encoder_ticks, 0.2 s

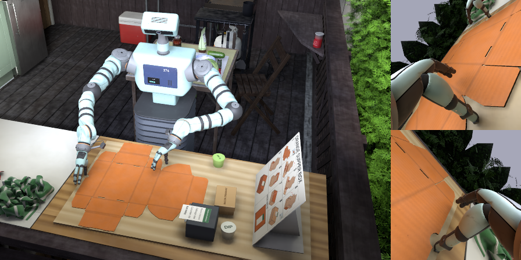R joints 85 30 -78 36 69 -34 46, 782 -169 33, 30 2 -95, 95 9 30, 81, tips 12 -9 103, 18 89 104, 3 90 105. L joints 61 54 -56 99 53 -51 57, 612 138 34, 28 -13 -95, -86 41 -31, 81, tips 13 11 103, 18 -89 104, 3 -90 105. Torso joints 243. Base. Camera 2070 556 1263, -81 -15 -56, -20 98 4
3014,2386,1165,2459,2836,1658,2575,81,12,-9,103,18,89,104,3,90,105,2746,2664,1411,3170,2651,1468,2691,81,13,11,103,18,-89,104,3,-90,105,243,0,0,2048

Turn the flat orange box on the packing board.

3014,2373,1165,2442,2831,1666,2573,81,14,-12,103,18,89,104,3,90,105,2759,2647,1407,3141,2658,1475,2676,81,13,10,103,18,-89,104,3,-90,105,243,0,0,2048
